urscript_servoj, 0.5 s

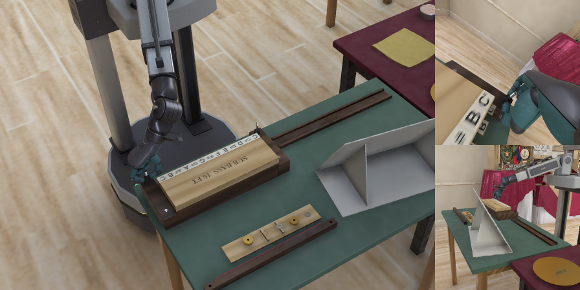R joints 20 70 76 -41 -55 91, 583 -293 58, 13 -2 -99, 2 -100 2, 1, tips 18 32 104, 18 63 105, 7 34 76, -8 29 69, -17 31 62. Torso joints 696. Base. Camera 1715 -570 1334, -64 29 -71, 48 88 -7
servoj([0.3488, 1.2155, 0.076, -0.7165, -0.9641, 1.5957])
rq_move(252)
set_thumb([0.018, 0.032, 0.104])
set_index([0.018, 0.063, 0.105])
set_middle([0.007, 0.034, 0.076])
set_ring([-0.008, 0.029, 0.069])
set_little([-0.017, 0.031, 0.062])
set_torso([0.696])
set_base([0.000, 0.000, 0.0000])

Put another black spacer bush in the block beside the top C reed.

servoj([0.3486, 1.1983, 0.079, -0.7244, -0.9516, 1.6101])
rq_move(255)
set_thumb([0.018, 0.034, 0.103])
set_index([0.019, 0.060, 0.103])
set_ring([-0.008, 0.029, 0.068])
set_base([0.000, 0.000, 0.0003])
